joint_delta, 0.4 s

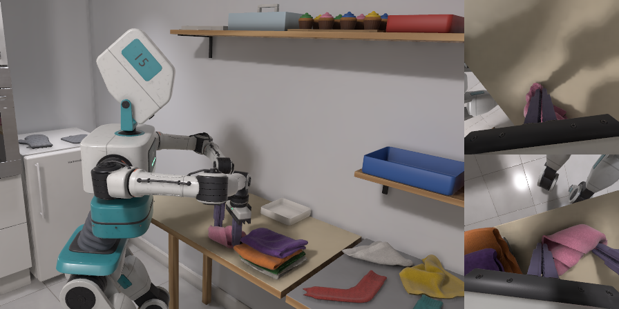R joints 94 20 -106 94 -85 73 -125, 449 -48 795, -2 5 -100, -29 96 5, 3. L joints 80 31 -89 109 83 -89 5, 388 89 799, -5 -2 -100, 96 28 -5, 5. Torso joints 289. Base. Camera 311 -1323 1514, 8 96 -28, 100 -8 4

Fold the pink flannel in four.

R523498512517519521613497 L516526511549502489503495 B500500500
